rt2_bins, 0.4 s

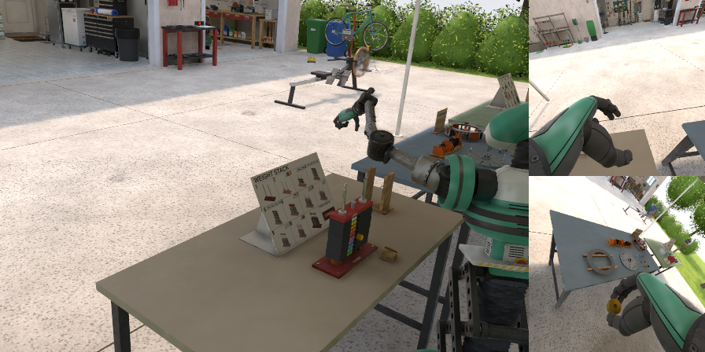R 559 -225 384, 1 -1 -100, 98 17 0, 23, tips 15 28 124, 24 66 125, 7 66 125, -10 43 56, -22 42 51. L 677 566 296, 44 -14 -88, -32 -95 -1, 64, tips 15 -6 124, 24 -84 125, 6 -86 125, -10 -40 66, -21 -39 60. Base. Camera -1581 659 907, 92 12 -37, 15 -99 5

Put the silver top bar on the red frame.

0 128 128 128 128 128 128 234 128 128 128 128 128 128 128 128 128 128 128 128 128 128 128 99 166 62 140 162 112 115 128 124 128 128 131 128 128 130 128 128 128 128 128 128 127 128 128 128
